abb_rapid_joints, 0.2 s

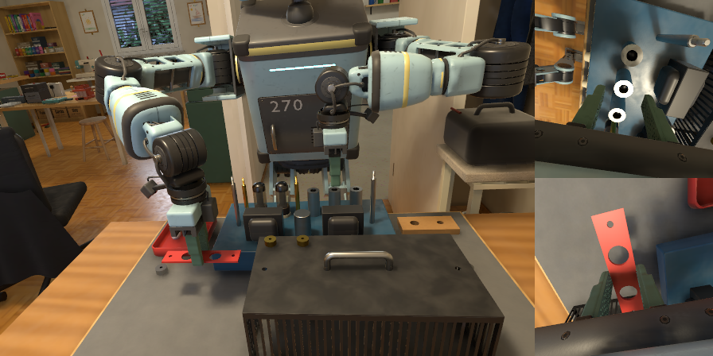R joints 123 32 -114 83 98 -71 -41, 576 -205 298, 1 0 -100, -100 0 -1, 33. L joints 114 27 -91 124 87 -90 7, 365 67 354, 1 1 -100, 100 -1 0, 50. Torso joints 412. Base. Camera 1102 20 691, -90 -14 -41, -11 99 -9
T_ROB_R: MoveAbsJ [122.6,31.7,-113.7,82.9,98.0,-70.6,-41.2], vmax, fine, tool0;
T_ROB_R: g_MoveTo 32.7;
T_ROB_L: MoveAbsJ [114.0,26.7,-91.3,123.8,86.9,-89.6,6.6], vmax, fine, tool0;
T_ROB_L: g_MoveTo 50.0;
Set_torso [411.8];
Set_base [0.0,0.0,0.0];

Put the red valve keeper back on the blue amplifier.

T_ROB_R: MoveAbsJ [128.7,33.6,-112.6,90.4,100.3,-74.6,-36.6], vmax, fine, tool0;
T_ROB_R: g_MoveTo 22.8;
T_ROB_L: MoveAbsJ [114.1,26.6,-91.2,123.8,87.1,-89.7,6.7], vmax, fine, tool0;
Set_torso [410.7];
Set_base [-0.1,0.0,0.0];
